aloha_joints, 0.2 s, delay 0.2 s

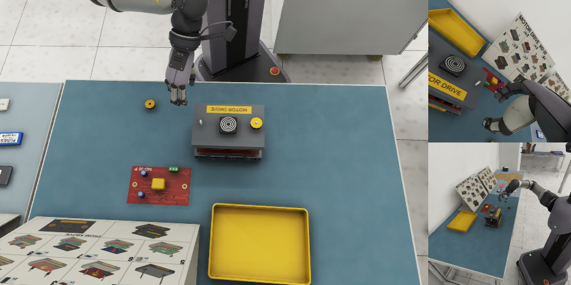R joints 108 104 93 135 -115 -101 74, 349 -378 161, -1 0 -100, 63 -78 -1, 39, tips 12 14 104, 20 65 105, 5 65 105, -9 34 55. Torso joints 622. Base. Camera 717 -472 775, -34 13 -93, 47 88 -5
[1.890, 1.808, 1.624, 2.355, -2.008, -1.763, 1.299, 0.48, 0.012, 0.014, 0.104, 0.020, 0.065, 0.105, 0.005, 0.065, 0.105, -0.009, 0.034, 0.055, 0.622, 0.000, 0.000, 0.000]

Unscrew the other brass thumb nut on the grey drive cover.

[1.950, 1.268, 1.444, 2.094, -1.941, -2.037, 1.976, 0.48, 0.013, 0.013, 0.104, 0.020, 0.065, 0.105, 0.005, 0.065, 0.105, -0.009, 0.034, 0.056, 0.623, 0.000, 0.000, 0.000]
